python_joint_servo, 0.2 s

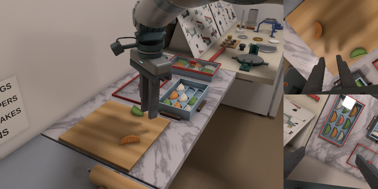R joints 103 57 -91 94 -82 99 -143, 611 -409 225, 0 0 -100, 0 100 0, 128. L joints 107 16 -122 92 -73 63 108, 629 62 73, 0 0 -100, 66 -75 0, 29. Torso joints 654. Camera 533 654 473, 17 -85 -50, -98 -20 0
right.servo_j([1.802, 1.000, -1.593, 1.640, -1.435, 1.731, -2.492])
right.gripper.move(0.128)
left.servo_j([1.866, 0.286, -2.126, 1.603, -1.270, 1.108, 1.888])
left.gripper.move(0.029)
torso.move(0.654)

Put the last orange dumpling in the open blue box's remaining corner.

left.servo_j([1.835, 0.363, -2.117, 1.551, -1.297, 1.134, 1.585])
